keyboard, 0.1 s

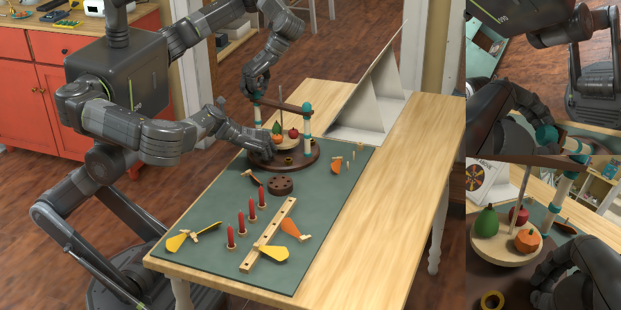R 18 909 1492, 22 94 27, 97 -19 -14, 3, tips 15 38 125, 24 57 125, 6 57 125, -10 41 66, -21 39 59. L 8 761 1611, 0 100 0, 97 0 25, 18, tips 16 -30 124, 24 -62 125, 6 -64 125, -10 -40 64, -22 -39 58. Base. Camera 955, -4 52 86, 100 8 0

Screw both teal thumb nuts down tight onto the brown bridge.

R> z11 L> e7 x17 ring 0 0 -2
